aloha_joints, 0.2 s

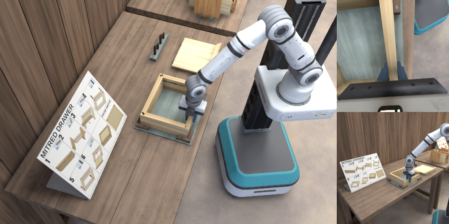R joints 77 33 106 0 41 127, 174 -510 48, 0 0 -100, 41 91 0, 22. Torso joints 440. Base. Camera 1034 -729 1303, -58 8 -81, 9 100 3
[1.351, 0.577, 1.843, -0.001, 0.720, 2.213, 0.20, 0.440, 0.000, 0.000, 0.000]

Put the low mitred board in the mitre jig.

[1.351, 0.578, 1.843, -0.001, 0.720, 2.213, 0.29, 0.440, 0.000, 0.000, 0.000]
